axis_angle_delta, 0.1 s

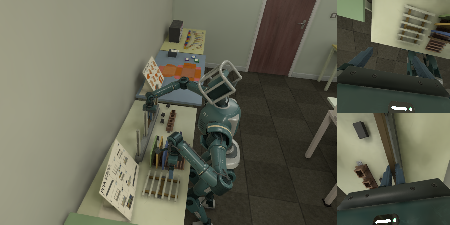R 554 -283 126, 0 0 -100, 100 0 0, 11. L 269 419 353, 0 0 -100, 0 -100 0, 110. Base. Camera 203 1287 1342, 10 -81 -58, -99 -16 5

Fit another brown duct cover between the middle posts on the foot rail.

right position: 0.0 0.0 -2.2; rotation: 0.65 -0.74 0.16 0.1; gripper: 0.0
left position: 0.0 0.0 0.0
base: 0.0 0.0 0.0
